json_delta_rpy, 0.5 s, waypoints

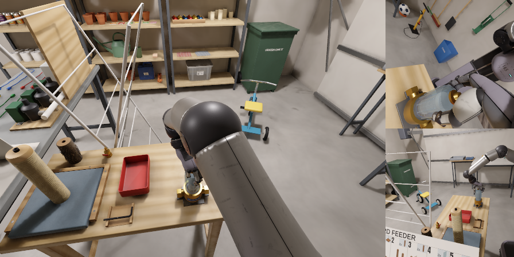R 466 -120 142, -1 -1 -100, -98 -21 1, 48, tips 12 7 104, 20 68 105, 5 68 105, -9 36 47. Base. Camera 133 -23 651, 72 -21 -66, -28 -96 0

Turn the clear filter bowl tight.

{"arm": {"position": {"x": 2.4, "y": 1.1, "z": 1.2}, "rotation": {"roll": 0.5, "pitch": -0.4, "yaw": -12.0}, "grip": 0.40, "thumb": {"thumb_x": 2.8, "thumb_y": 26.1, "thumb_z": -4.5}, "index": {"index_x": -1.3, "index_y": -11.6, "index_z": -1.4}, "middle": {"middle_x": 0.0, "middle_y": -9.9, "middle_z": -2.3}, "ring": {"ring_x": 0.0, "ring_y": -0.7, "ring_z": 0.2}}, "base": {"forward": -0.1, "left": -0.1, "turn_left": 0.0}}
